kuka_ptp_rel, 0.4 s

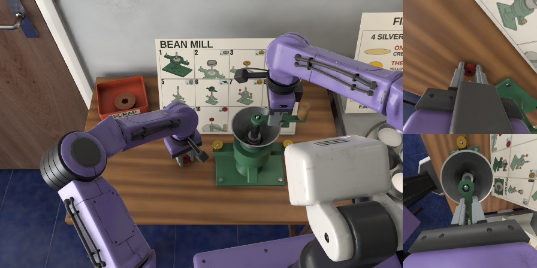R joints 168 -2 26 100 20 -81 151, 441 -73 257, 0 0 -100, 98 -18 0, 15. L joints 123 25 38 101 -44 -63 88, 502 150 15, 0 0 -100, 32 -95 0, 27. Torso joints 627. Base. Camera -34 160 979, 54 -6 -84, -16 -99 -3

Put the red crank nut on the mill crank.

R: PTP_REL {A1 -0.40, A2 -0.32, A3 -0.13, A4 1.17, A5 -0.65, A6 2.10, A7 -0.81}
R: GRIP(0.3)
L: GRIP(0.3)
